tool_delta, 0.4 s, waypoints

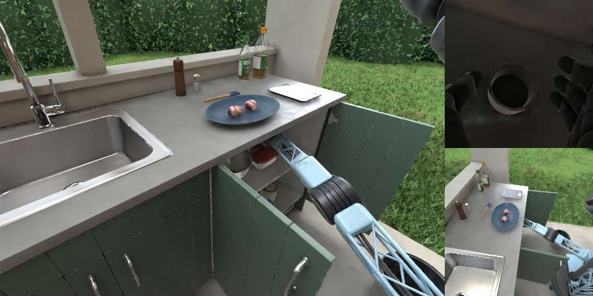R 146 692 1137, -45 50 74, 74 -25 62, 105, tips 0 -66 176, 30 63 178, 0 63 178, -30 63 178. Camera 764, 1 55 84, 100 -1 0

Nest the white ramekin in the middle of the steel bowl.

R494495517500496506496t500503500i500497500m500497500r500497500
